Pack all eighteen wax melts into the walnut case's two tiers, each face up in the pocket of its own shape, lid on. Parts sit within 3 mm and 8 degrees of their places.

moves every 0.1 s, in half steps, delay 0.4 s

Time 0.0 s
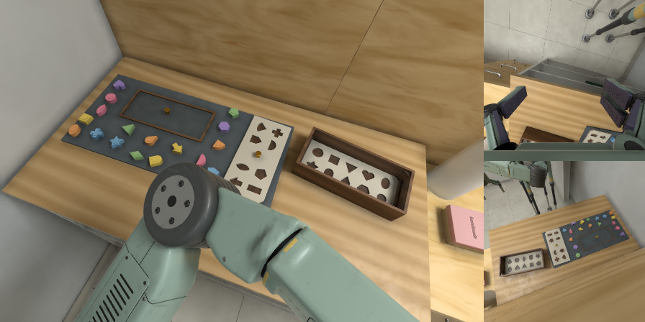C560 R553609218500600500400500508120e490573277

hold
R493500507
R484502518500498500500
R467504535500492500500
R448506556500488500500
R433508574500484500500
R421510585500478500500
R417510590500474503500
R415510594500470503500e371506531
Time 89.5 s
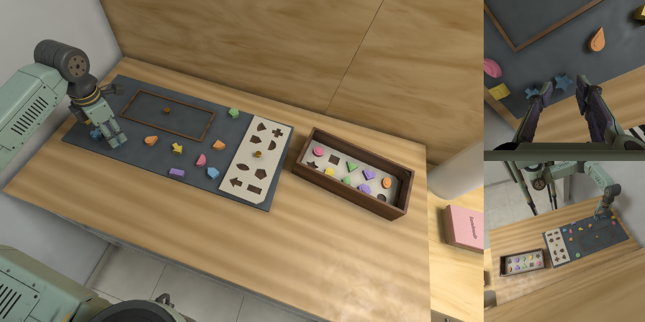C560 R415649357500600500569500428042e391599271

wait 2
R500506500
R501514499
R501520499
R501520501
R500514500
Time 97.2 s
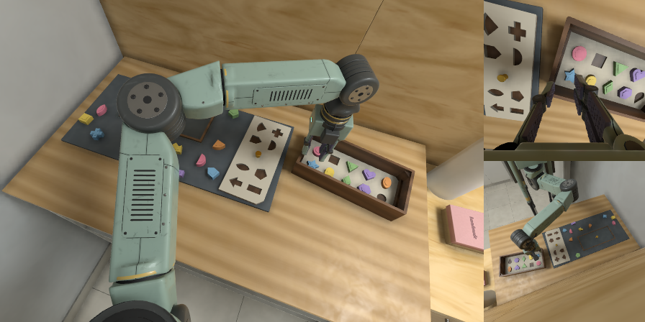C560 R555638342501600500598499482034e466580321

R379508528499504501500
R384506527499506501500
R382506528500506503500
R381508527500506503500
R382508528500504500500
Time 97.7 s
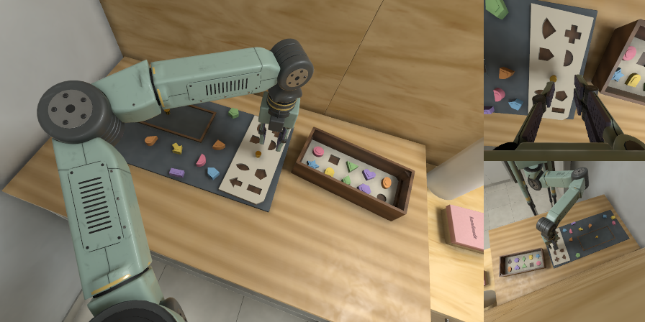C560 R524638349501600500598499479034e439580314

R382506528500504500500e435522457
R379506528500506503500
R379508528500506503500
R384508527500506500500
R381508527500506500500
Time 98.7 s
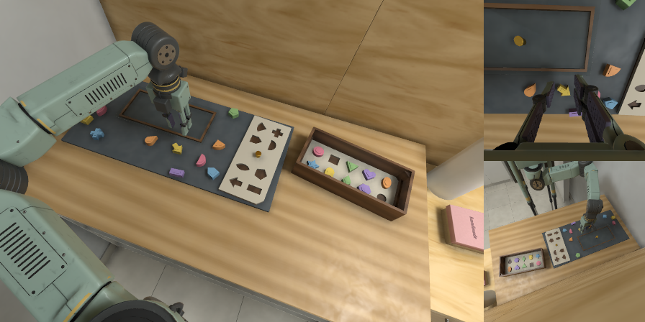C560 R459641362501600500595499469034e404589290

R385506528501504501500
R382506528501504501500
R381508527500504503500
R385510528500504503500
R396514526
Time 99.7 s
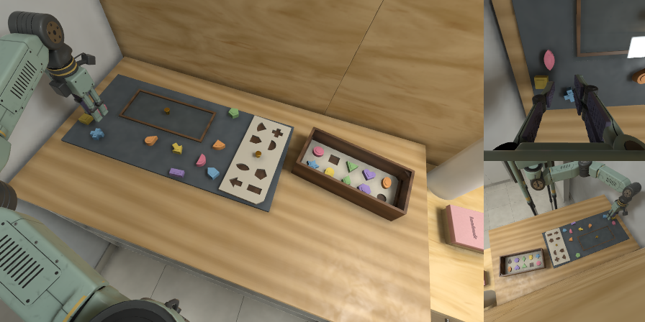C560 R396646375501600499592499461034e400595286

hold
hold
R501500501
hold
hold
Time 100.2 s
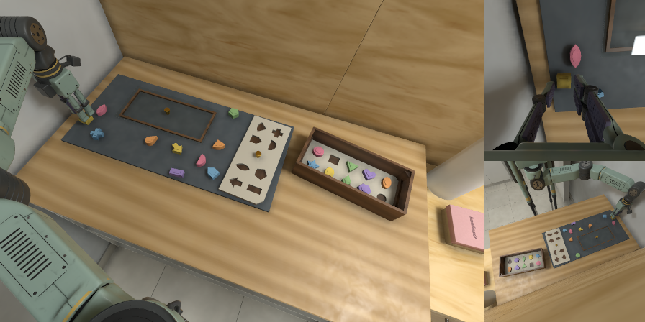C560 R385650378500600500592500461034e401597289

hold
R501506501
R501514501
R501518501
R500518500
R500516500
R500512500
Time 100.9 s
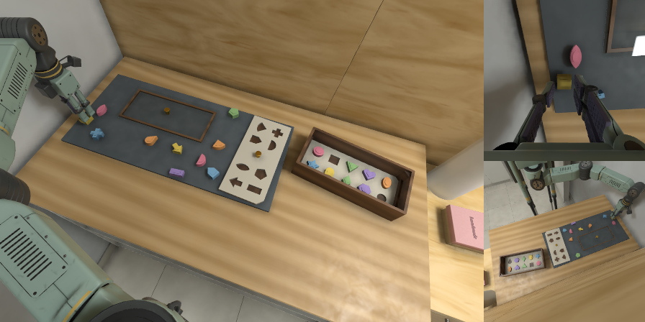C560 R385650378500600500592500461034e401598289

hold
R499502499
R497500500500500500466
hold
R500502500
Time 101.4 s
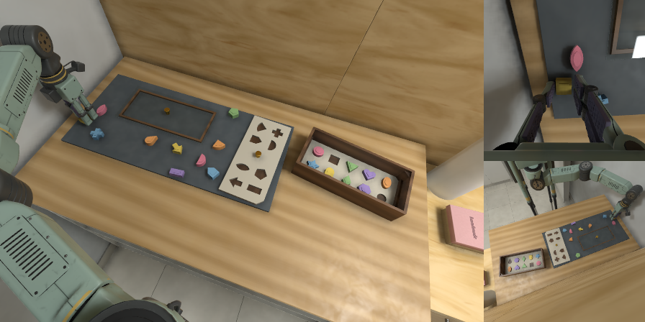C560 R386655378500600500592500460034e401600289

hold
hold
hold
hold
hold
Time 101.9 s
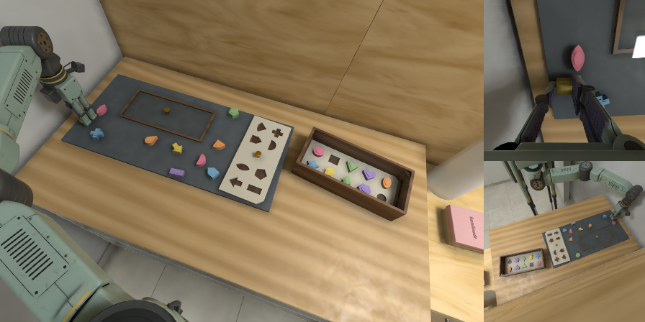C560 R385655378500600500592500460028e401600289

R500486500
R503470500
R516446499
R534436495
R567446488
R599466481
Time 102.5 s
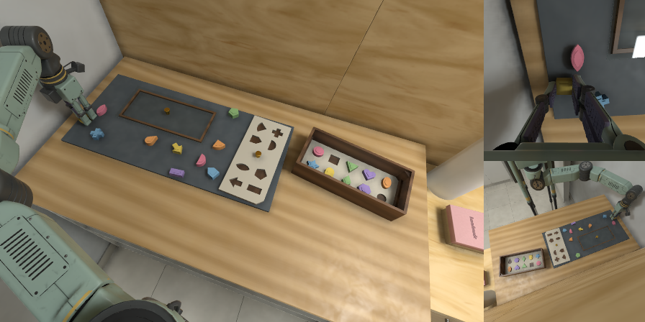C560 R385654378500600500592500460027e401599289

R616482479499502499500
R623490477
R625494479499502499500
R625494479e507498507
R626494477
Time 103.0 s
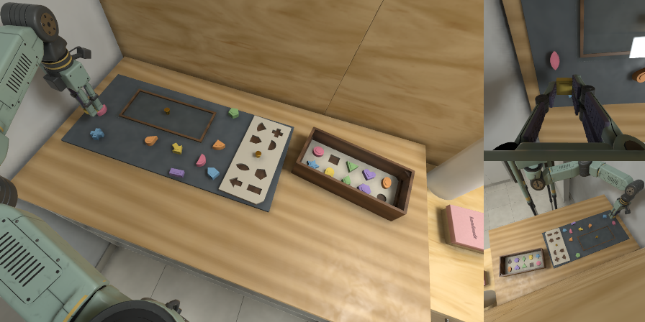C560 R399641376499600501592501460027e400592286

R626496477499502499500
R625496479
R625496479500502497500
R626494477500502497500
R623494477499502499500
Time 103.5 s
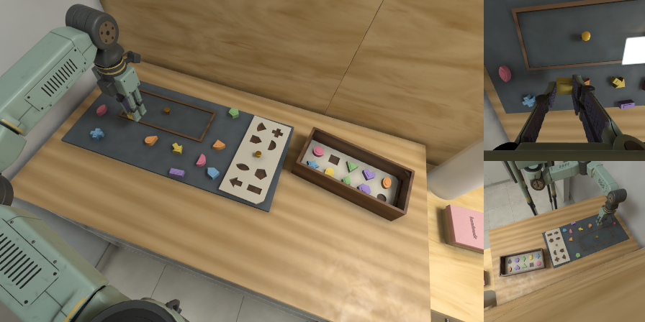C560 R433639370499600500591501459027e401589287

R623496477
R625496479499502499500
R623494477
R623494477501504499500
R623496477
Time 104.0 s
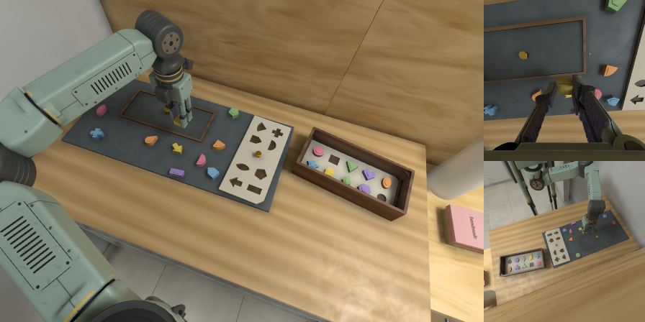C560 R467637365500600500591500457027e410586296

R622496479
R623494480500502500500
R625494479
R625496476
R625496476500502497500
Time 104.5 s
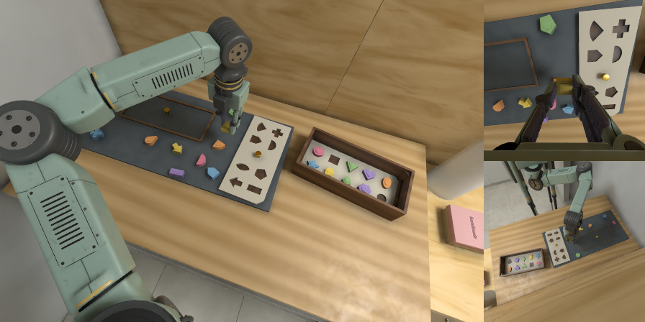C560 R501636360500600500590500455027e427583309

R625494476
R623494477
R622496479501502499500
R620498480
R612504480
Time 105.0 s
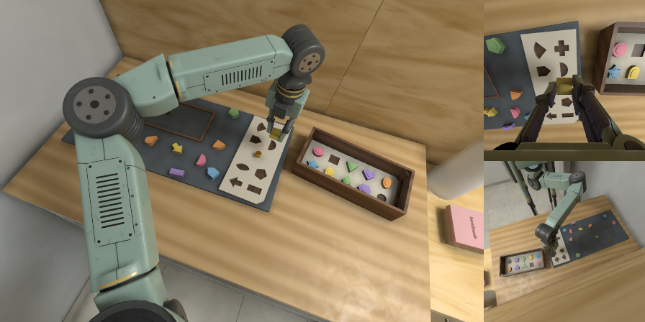C560 R535635354500600500589500454027e452581319

R599510481
R574520487
R547534493
R523556500
R507568501
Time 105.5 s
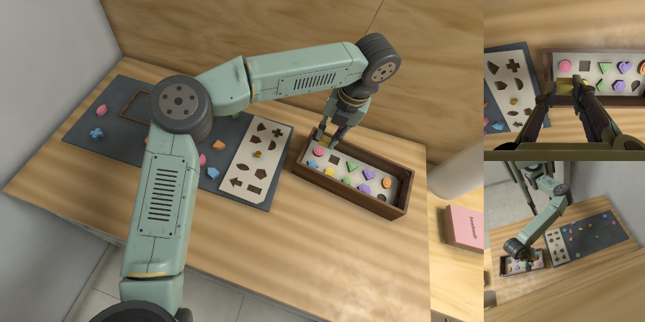C560 R568634349500600499588500453027e482581321

R500558500
R497540500
R500522500
R500514500
hold
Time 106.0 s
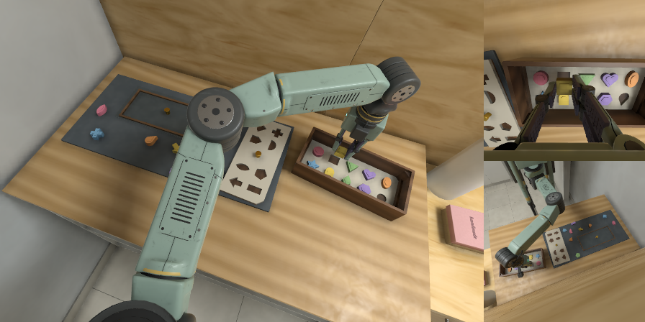C560 R580646347500600500588500453027e493587321

hold
hold
hold
hold
R499502501500502500500
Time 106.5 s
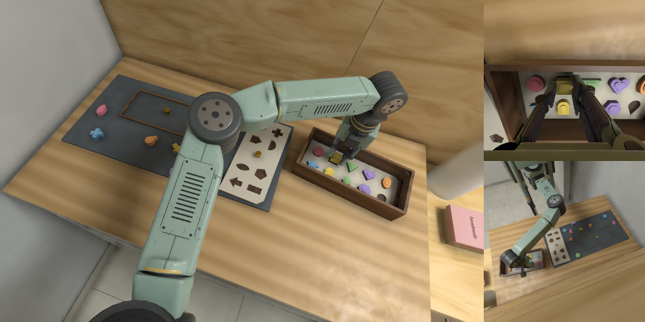C560 R579652347500600500588500453027e492590322

R499504501501502499500
R499508501501502499500
R500510500
R501512499
R501512499
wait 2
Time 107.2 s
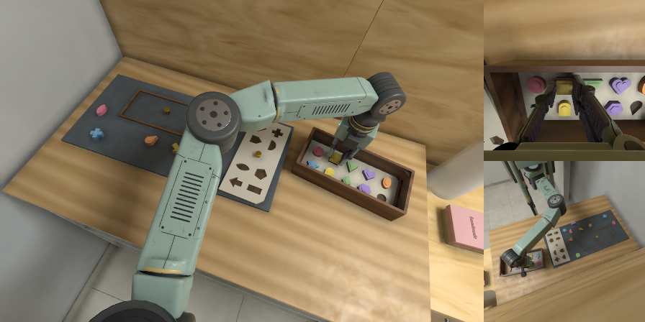C560 R579653347501600501588499452027e491591323

hold
R500500500500500500510
R500500500500500500506
hold
hold
hold
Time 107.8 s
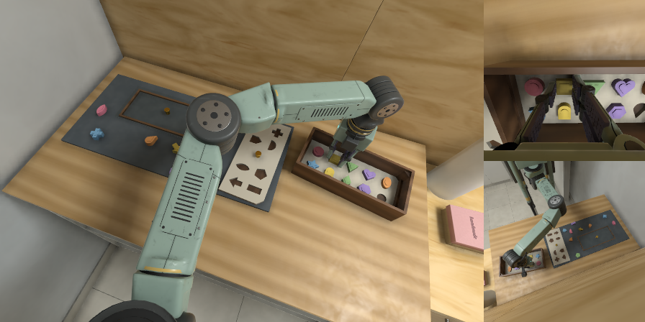C560 R579655347501600501588499452027e492592323

hold
R500486500
R500468500
R500442500
R494424500e499470493
R473432501e476474498
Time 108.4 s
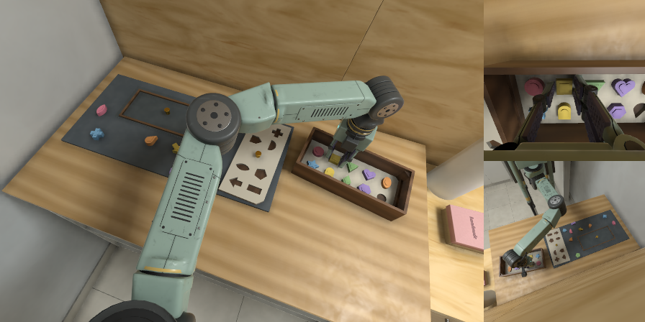C560 R579655347501600501588499452033e492592323

R445452506500502500500
R414476512
R390492513499504501500
R378502513499506501500
R378506513499506501500
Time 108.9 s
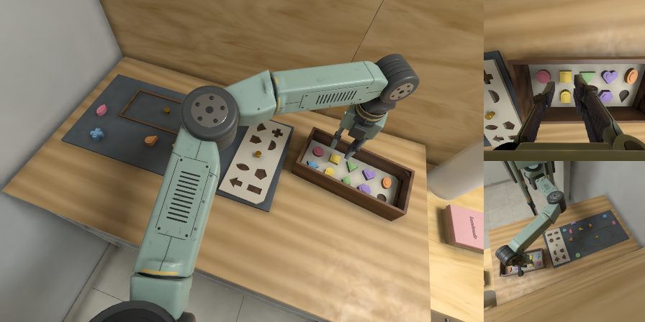C560 R577640347501600501588499452033e489585322

R378508513499508501500
R373510513499508501500
R377510511499508501500
R377510514499508501500
R377510514499508501500
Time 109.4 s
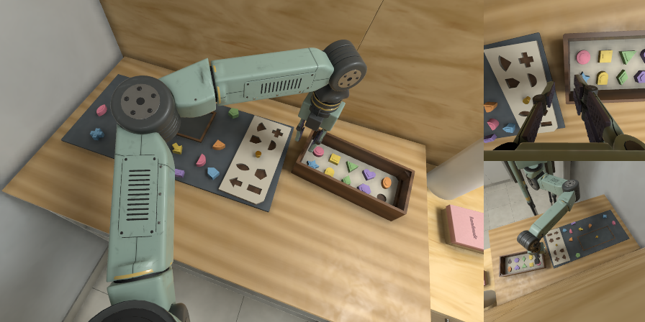C560 R549638350501600501586500448033e462582322

R375510513499508501500
R375510513499510501500
R375508513499510501500
R375508513500508503500
R378510513500508503500
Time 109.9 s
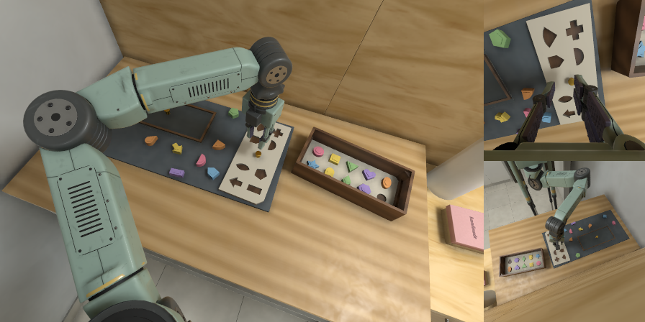C560 R515640353501600501581500442033e433584313

R375510513499508501500e438520446
R378508513499506501500e445520447
R377510514499506501500e450518446
R381512513499506501500e457518450
R394516511501504501500
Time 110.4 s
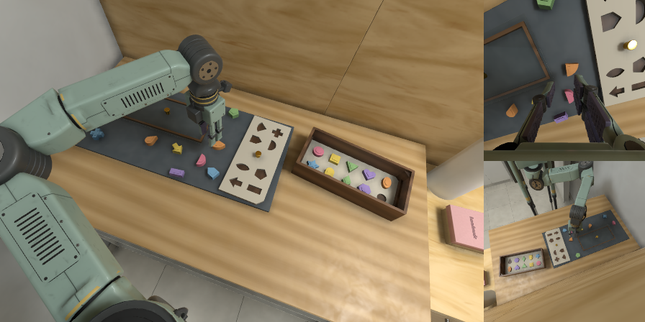C560 R481642355501600501576500435033e411588298

R409518510501502501500
R436516506500502503500
R459516504
R480514503
R493512501500500500500
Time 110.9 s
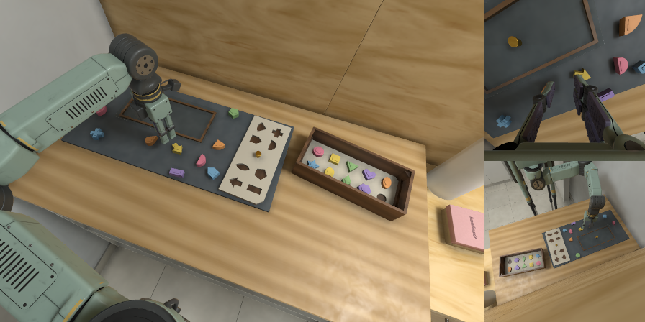C560 R449646358501600500572500431033e398593283

hold
R500502500
hold
hold
hold
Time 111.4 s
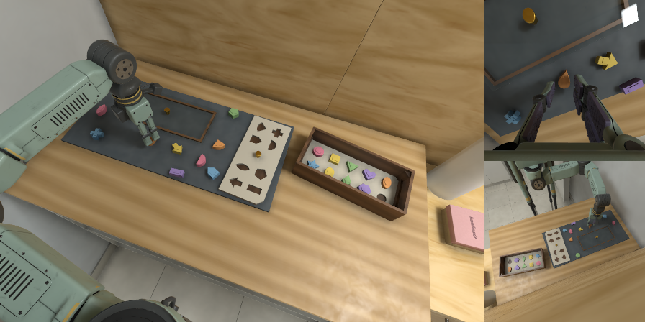C560 R438650359500600500572500430033e395596280

R500506500
R500514500
R500518500
R500518500
R500516500
R500512500500500500467
R500506500
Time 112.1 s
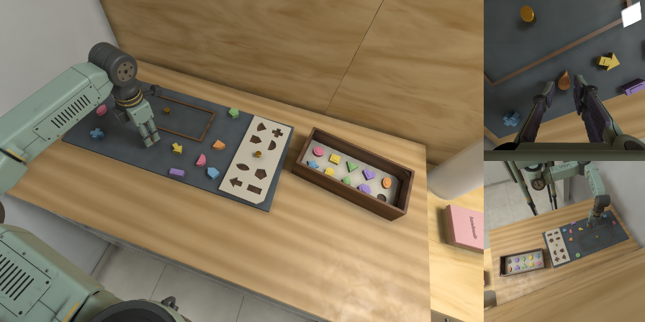C560 R438651359500600500572500430033e395597280

R500502500
hold
hold
hold
hold
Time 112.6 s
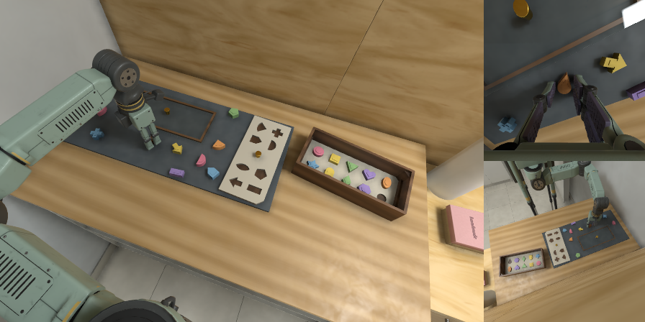C560 R438655359500600500572500430030e395598280

R500486500
R503468500500502500500
R517448495500506500500
R537442489500512500500
R574452481500522500500
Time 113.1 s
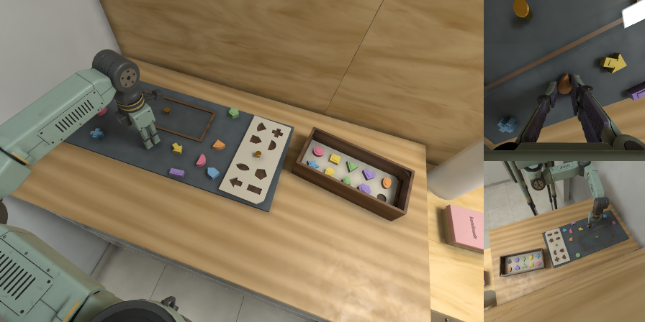C560 R438655359500600500572500430023e395598280

R602470473500530500500
R616484467499538501500
R623490466499546499500
R622492467499552499500
R623492466499556499500
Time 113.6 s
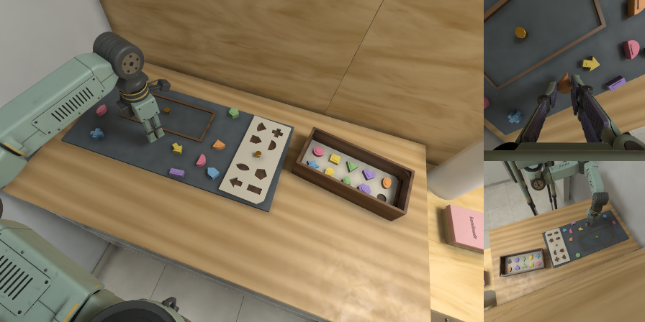C560 R447643357500600501564500423023e397592282

R622494467499560499500
R622494467499564499500
R626494466500568497500
R623494466501568499500
R621494466500570500500
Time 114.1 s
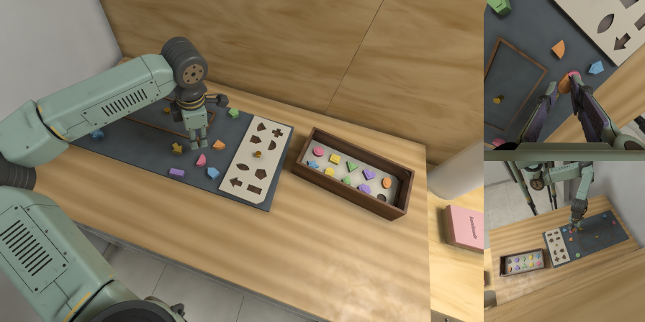C560 R480640348499600500525500403023e408589295

R622494467500570500500
R622494467500570497500
R623494466500572497500
R623494466501572499500
R622494467500568500500
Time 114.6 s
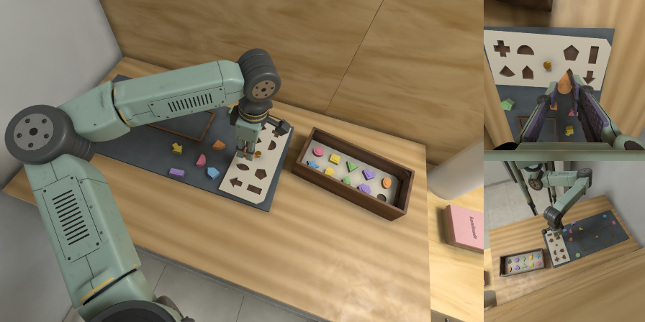C560 R514638340499600500462500408023e430589312

R622492467499566499500
R623494466500564497500
R623494466501562499500
R622494467501558499500
R623494469501552499500
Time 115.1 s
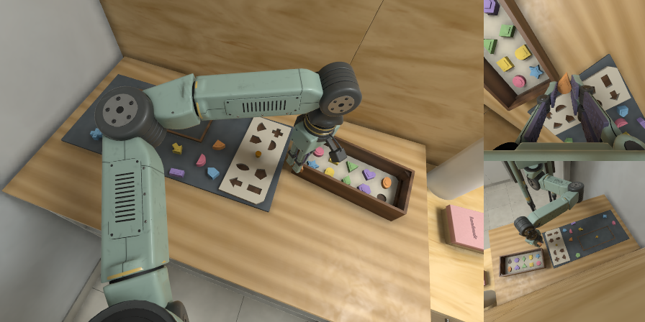C560 R548636331499600500413499451023e460589323

R623496469501546496500
R615500469501540496500
R606506472501532499500
R582518481501522499500
R555534488501514499500
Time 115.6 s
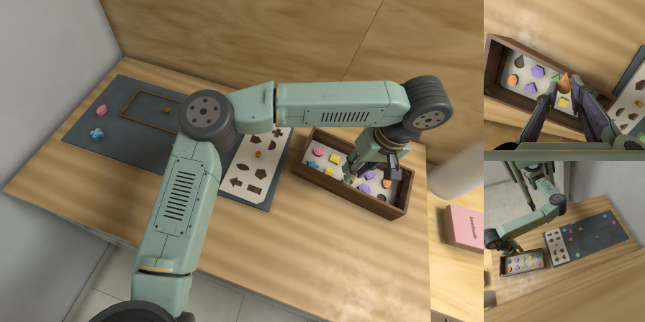C560 R582634323499600499400499506023e494590322

R527554496
R507568501
R499560504500500497500
R499542504
R499524501
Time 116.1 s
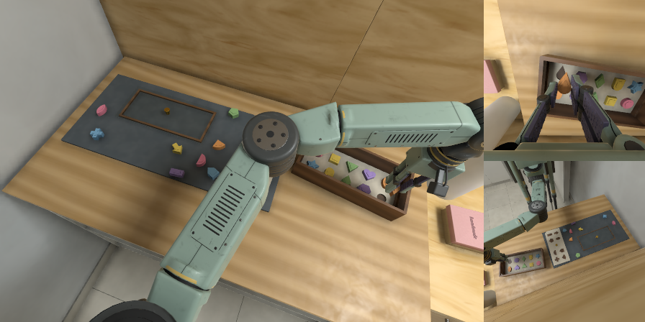C560 R607638316499600500406499533023e518592313

R500514500
R500506500
hold
hold
hold
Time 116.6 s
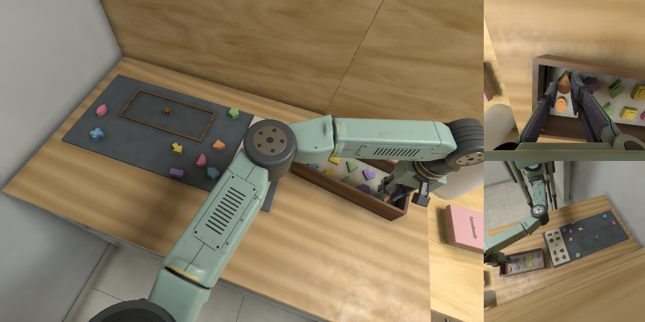C560 R608651316500600500406500534023e518599314

hold
R500502500500498500500
R500504500500496500500
R500508500
R500510500
R500512500
R500510500
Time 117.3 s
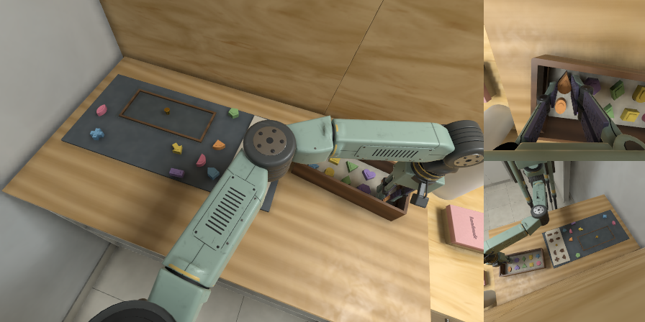C560 R608652316500600500406500533023e518599314

R500506500
hold
hold
R500500500500500500510
R500500500500500500507
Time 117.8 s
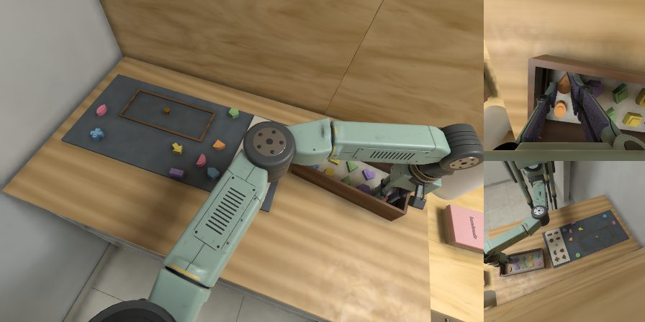C560 R608655316500600500405500532023e518600315

hold
hold
hold
hold
R500486500
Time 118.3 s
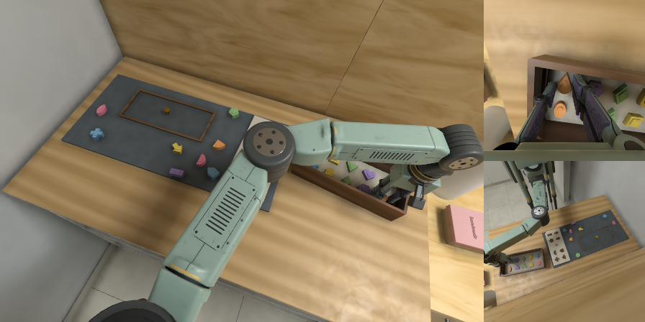C560 R608655316500600500405500532031e518600315

R500470500
R500444500
R497428500
R483430505500494500500
R466446514500488500500
R436468526499478501500e443490528
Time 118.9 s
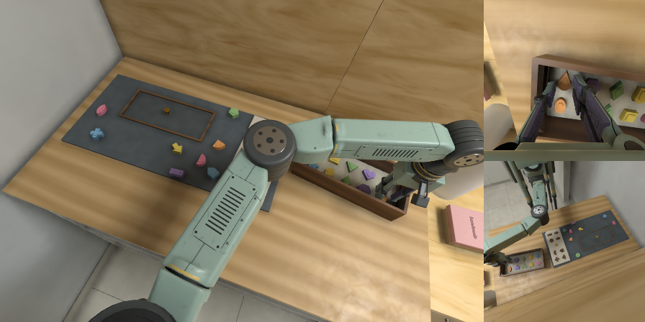C560 R608651316500600500405500532031e518599314

R409486536499468501500
R393500543500458500500
R386506544500448500500
R385508542499442501500
R388510543497440503500
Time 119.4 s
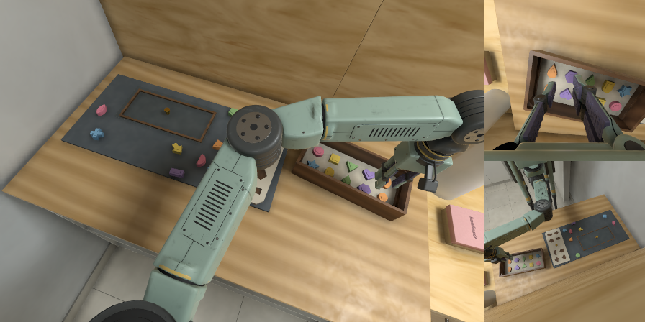C560 R597636320500600500402500520031e511591316

R385512545499436501500
R389512544499436501500
R385512545499434501500
R388510543499440501500
R386512544499444501500
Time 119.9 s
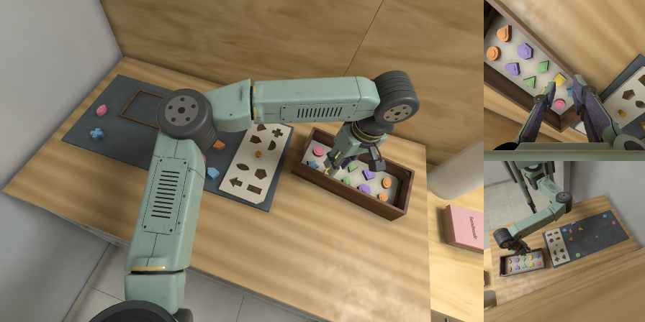C560 R567638331501600500405501470031e480591324

R395516541499452501500
R405520537499460501500
R422522529499472501500
R449520519501484501500e461518488
R470518512501492501500e477518494
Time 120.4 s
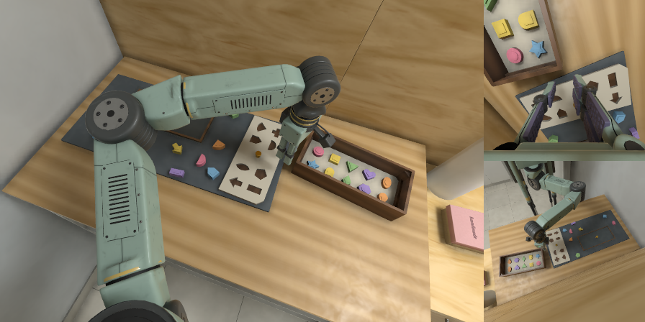C560 R536641342501600500435501424031e452592322

R486516505e493510499
R494512503499498501500e496502499
hold
hold
hold
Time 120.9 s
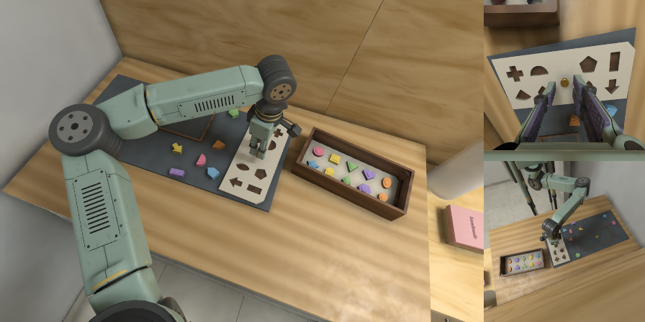C560 R521646348500600500451500413031e436595317

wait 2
R501508499
R501514499
R500516500
R500518500
R500518500
R500516500
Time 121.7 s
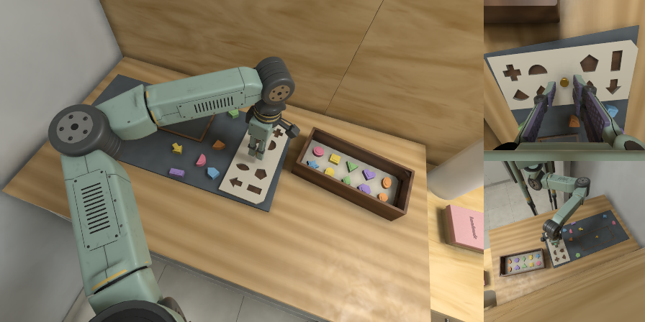C560 R520648348500600500452500412031e436596317

R500512500
R500508500500500500469
hold
R500502500
R500502500
